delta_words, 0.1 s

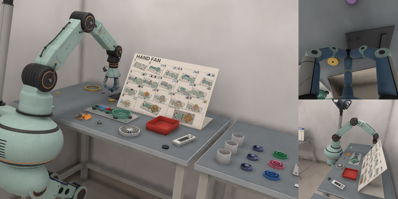R -179 597 1988, 0 100 1, 97 -1 25, 7, tips 0 -12 132, 10 6 132, -10 5 132. Base. Camera 646, 3 30 95, 100 -9 0

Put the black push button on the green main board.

R right 6 up 2 near 53 cw 2 close 7t500502499i498498498m503499498 B500500500
